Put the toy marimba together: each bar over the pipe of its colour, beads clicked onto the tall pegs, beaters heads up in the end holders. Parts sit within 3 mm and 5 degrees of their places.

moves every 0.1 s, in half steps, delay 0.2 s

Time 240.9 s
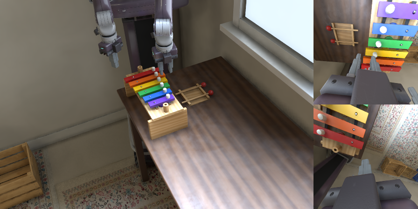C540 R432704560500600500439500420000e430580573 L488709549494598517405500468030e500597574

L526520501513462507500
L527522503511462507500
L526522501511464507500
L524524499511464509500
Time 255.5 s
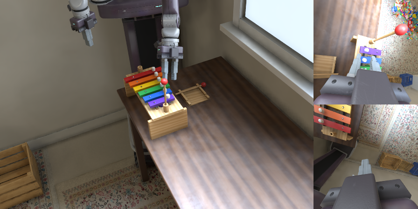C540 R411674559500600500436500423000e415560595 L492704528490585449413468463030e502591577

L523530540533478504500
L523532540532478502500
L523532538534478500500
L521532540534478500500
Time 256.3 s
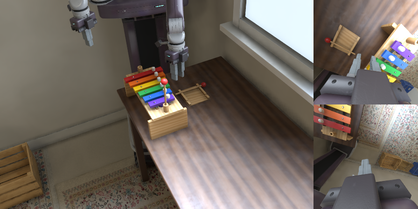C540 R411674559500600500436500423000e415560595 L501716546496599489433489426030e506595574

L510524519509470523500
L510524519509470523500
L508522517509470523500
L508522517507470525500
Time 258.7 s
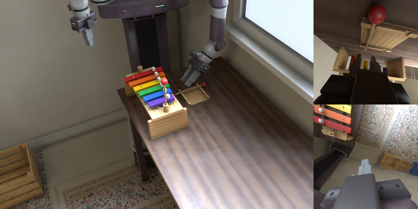C540 R411674559500600500436500423000e415560595 L507738564434571474537500407030e544630582

R500502496 L504514498
L506522499
L508532501
L508536503
L506538501
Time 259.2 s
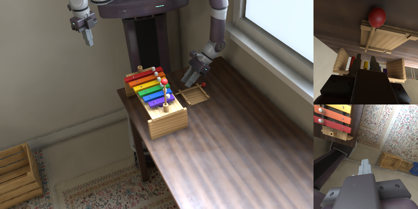C540 R411674559500600500436500423000e415560595 L508741565434571474537500407030e545633582

L504534500
L504526498
L504520498
L502514498
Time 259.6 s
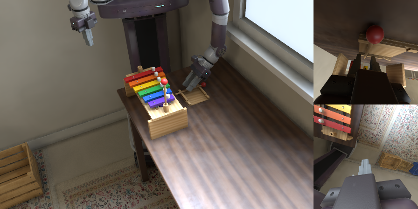C540 R411674559500600500436500423000e415560595 L509748566434571474537500407030e546639582

hold
hold
L502504496
hold
hold
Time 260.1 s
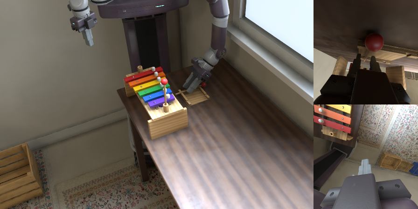C540 R411674559500600500436500423000e415560595 L509749565434571474537500407030e546641583

L500504498500500500470
hold
hold
hold
hold
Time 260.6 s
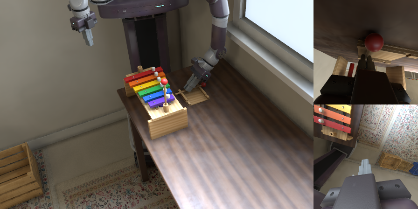C540 R411674559500600500436500423000e415560595 L509749566434571474537500407007e546641583

hold
Le510492497
Le513492490
Re499492522 Le514492486
hold
L500498498502502500500e511488493
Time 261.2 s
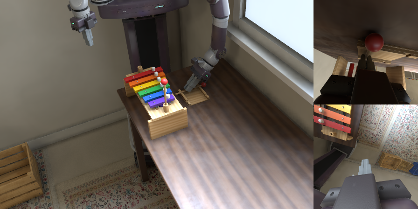C540 R411674559500600500436500423000e415561596 L509749565435571474537500407007e547641580

L502486498502504498500e509474491
L502476500502508496500
L500474500503518492500
L500476502505528487500
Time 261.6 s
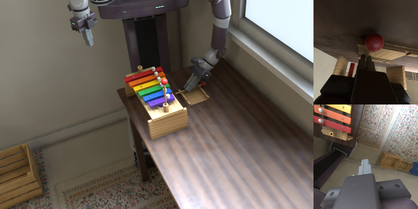C540 R411674559500600500436500423000e415560596 L509747566435572475535500406007e548637577

L500474504506532483500
L500474504504534483500
L498474504504536481500
L498474502502536482500
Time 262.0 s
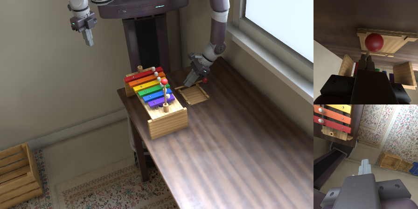C540 R411674559500600500436500423000e415561596 L509741567439579489517499401007e543627574

L498474502502534482500
L498474500500534482500
L496474500498534482500
L496474500498534482500
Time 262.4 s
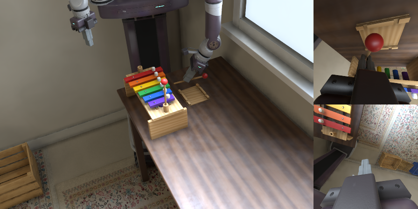C540 R411674559500600500436500423000e415561596 L509735568450586504492500400007e535617572

L496474500498534482500
L494474499496534482500
L492476499494534485500
L492474497492536485500
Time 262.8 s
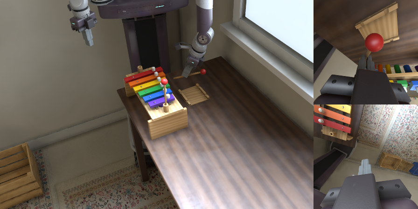C540 R411674559500600500436500423000e415561596 L507729569464592512467500405007e526608571

L490474497492534485500
L487476495492534483500
L487476495490534485500
L487476493488534487500
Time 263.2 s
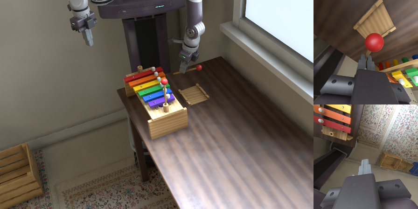C540 R411674559500600500436500423000e415561596 L505723570478597514445499417007e516600573

L485476494488534487500
L483476494488534487500
L483476494486534488500
L481476492485534490500
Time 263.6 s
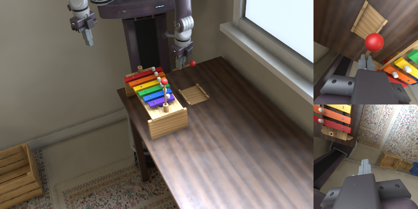C540 R411674559500600500436500423000e415561596 L502718570491599509426499433007e508593575

L479476490485534490500
L479478492485534490500
L479480494485534490500
L479480494485534492500
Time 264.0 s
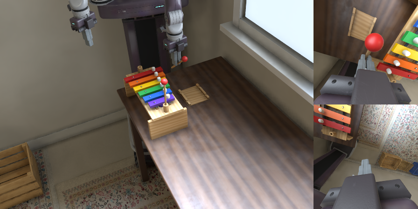C540 R411674559500600500436500423000e415561596 L498713570499600498412499453007e500587579

L477480497485534492500
L473482497483534494500
L473482495483534496500
L473484495484534498500
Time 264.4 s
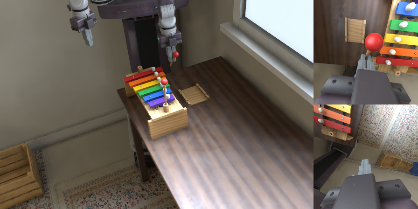C540 R411674559500600500436500423000e415561596 L493709571504599486403500477007e493584583

L471484495482534500500
Re498490520 L471486497482534500500e478486537
L470486498482534502500
L470486500482534502500
